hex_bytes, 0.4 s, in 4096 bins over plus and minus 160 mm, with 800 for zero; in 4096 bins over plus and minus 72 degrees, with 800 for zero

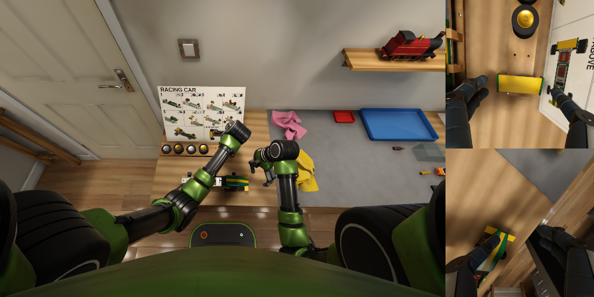R 165 770 264, 2 96 -29, 62 -24 -74, 64, tips 0 -41 145, 12 40 146, -12 40 146. L 22 797 444, -17 98 0, 2 0 100, 103, tips 0 61 146, 12 -60 147, -12 -59 147. Base. Head 0 62. Camera 1684, 0 88 47, 100 0 0

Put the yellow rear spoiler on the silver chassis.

8008008008008008007DB8008008008008008008008008007EE8018618008008002CA800800800800800800800800800800800800800800
